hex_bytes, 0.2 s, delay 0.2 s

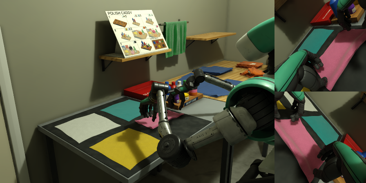R 199 512 1301, -6 100 6, -91 -8 42, 32, tips 15 24 124, 21 70 125, 4 71 125, -12 71 121, -28 73 109. L 56 511 1172, -5 100 7, 35 8 -93, 31, tips 15 -24 125, 21 -70 125, 4 -70 126, -12 -71 122, -28 -73 109. Base. Camera 1365, -1 30 95, 100 3 0

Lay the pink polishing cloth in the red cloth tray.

8207A8865800800800ABF80080080080080080080080080080080080080080080082B84B865800800800ABB800800800800800800800800800800800800800800800800800800
